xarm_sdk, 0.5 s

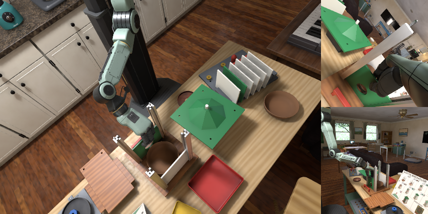R 418 -430 152, 11 -20 -97, 99 14 9, 5, tips 20 45 148, 25 71 150, 4 67 149, -16 68 146. Base. Camera 770 -559 915, -43 31 -85, 78 60 -18
arm.set_servo_cartesian([418.4, -429.8, 152.2, 174.9, 12.3, 96.8])
arm.set_gripper_position(34)
arm.move_thumb(20.0, 45.3, 147.6)
arm.move_index(25.1, 71.3, 149.9)
arm.move_middle(4.4, 66.7, 149.1)
arm.move_ring(-16.1, 67.7, 145.9)
base.move(0.0, 0.0, 0.0)

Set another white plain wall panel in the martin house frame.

arm.set_servo_cartesian([418.4, -430.0, 179.1, 174.9, 12.3, 96.7])
arm.set_gripper_position(85)
arm.move_thumb(19.9, 41.0, 148.8)
arm.move_index(27.1, 71.6, 149.9)
arm.move_middle(4.4, 71.8, 149.0)
arm.move_ring(-16.1, 73.5, 145.9)
